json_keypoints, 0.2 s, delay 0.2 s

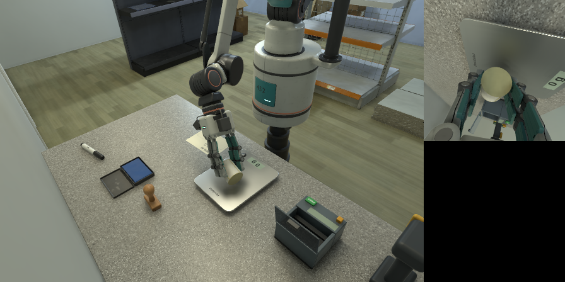R 637 307 75, 19 56 -81, -98 12 -15, 48. Camera 1007 738 625, -47 -63 -62, -77 63 -7
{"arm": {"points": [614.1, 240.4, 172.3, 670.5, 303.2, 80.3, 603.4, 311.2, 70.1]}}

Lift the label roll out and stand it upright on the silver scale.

{"arm": {"points": [612.2, 260.1, 188.5, 664.8, 311.8, 89.4, 608.0, 307.1, 74.3]}}
